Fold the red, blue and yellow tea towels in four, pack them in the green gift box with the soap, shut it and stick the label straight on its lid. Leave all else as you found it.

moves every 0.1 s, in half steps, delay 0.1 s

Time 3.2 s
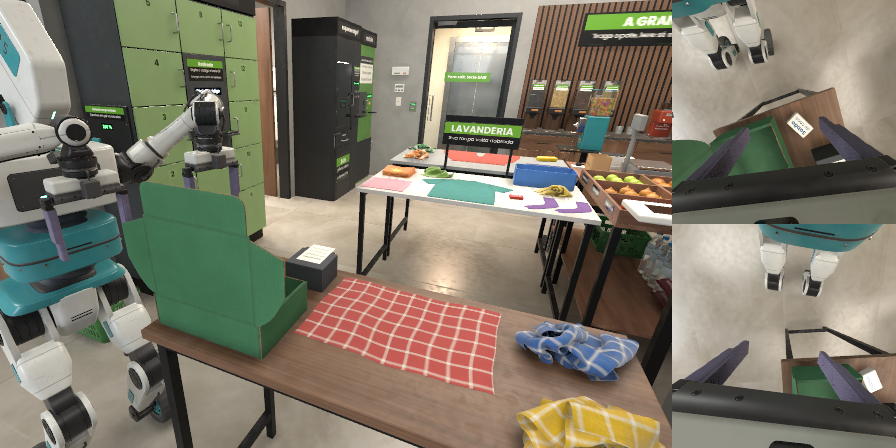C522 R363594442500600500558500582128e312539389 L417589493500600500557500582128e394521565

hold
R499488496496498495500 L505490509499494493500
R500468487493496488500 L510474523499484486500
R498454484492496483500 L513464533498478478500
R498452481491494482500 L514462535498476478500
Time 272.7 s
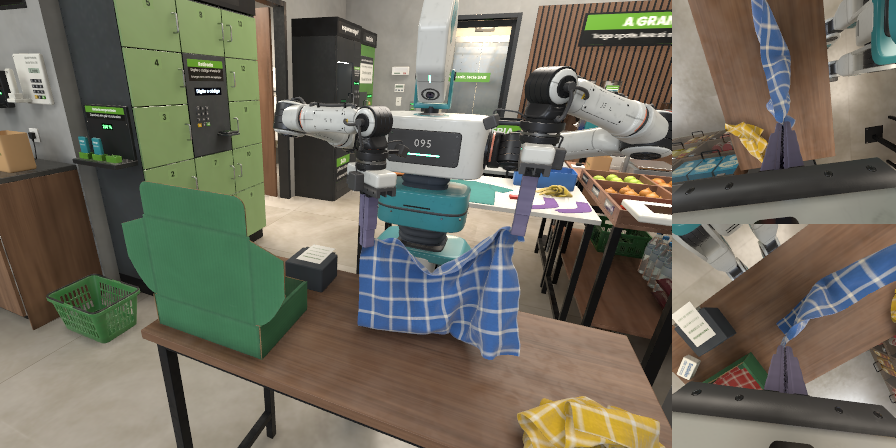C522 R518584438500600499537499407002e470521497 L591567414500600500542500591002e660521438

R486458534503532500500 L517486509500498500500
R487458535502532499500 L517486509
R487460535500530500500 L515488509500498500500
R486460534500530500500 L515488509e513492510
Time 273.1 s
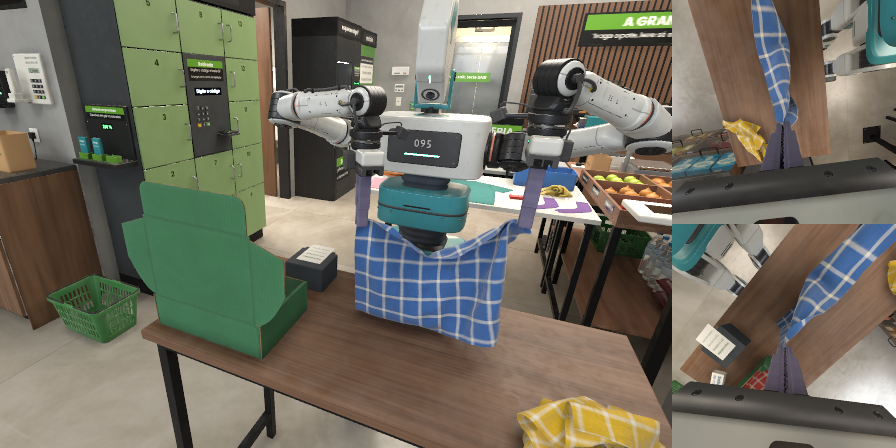C522 R516576445500600500516500401002e467518501 L595564416499600500541500591002e662520439

R486460534502532499500 L517486509500498497500e513484513
R487462533502532499500 L517488509e513486513
R489474529500526500500 L512492509500498500500
R490486523501518502500 L508496507
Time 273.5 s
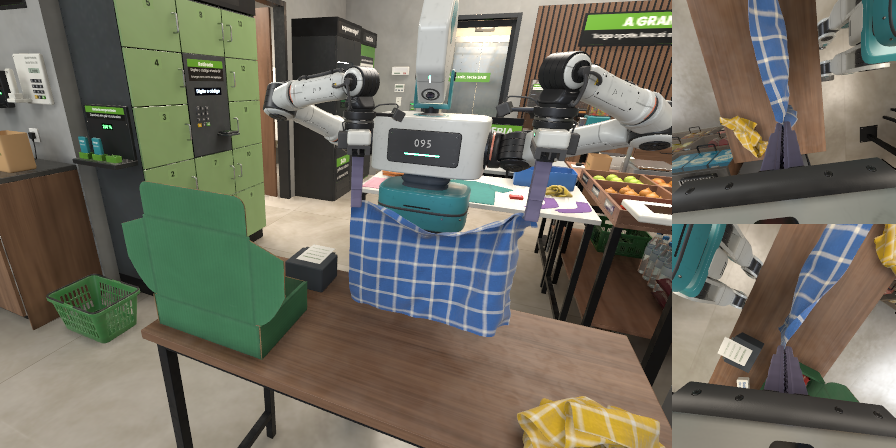C522 R513567453500600499492499400002e463513508 L598562418500600500540500592002e665518442

R489490519501516502500 L505498506
R488490517500516500500 L505498506
R489492519500516500500 L506496508
R490492520502516499500 L506496508
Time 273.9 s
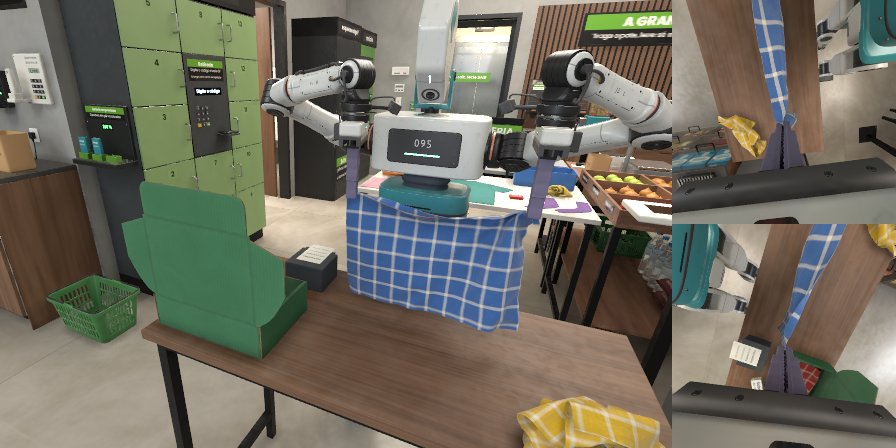C522 R510564457500600499479499402002e461511512 L599561419500600500540500592002e667518443

R490492520502516499500 L506498508
R489490519500516500500e493484523 L505498506
R489490519501516502500e495476527 L507498505
R489492519501516502500e496482524 L508498507
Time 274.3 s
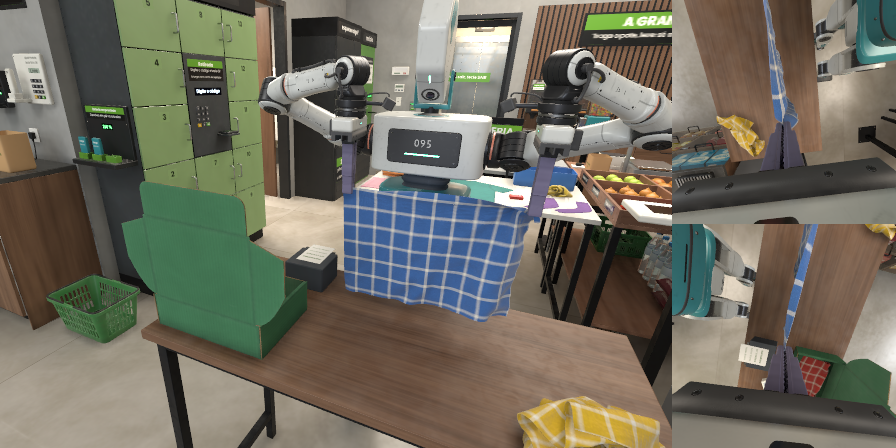C522 R508562462500600500465500406002e458508518 L601560421500600500540500592002e668518444

R491496512e497492515
hold
hold
hold
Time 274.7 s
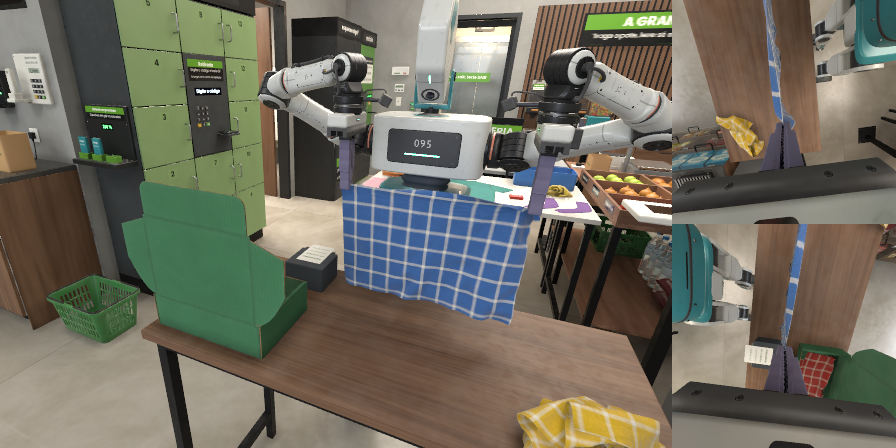C522 R507561464500600499460500408002e458507519 L601560422499600500540500592002e669518444

hold
hold
hold
hold
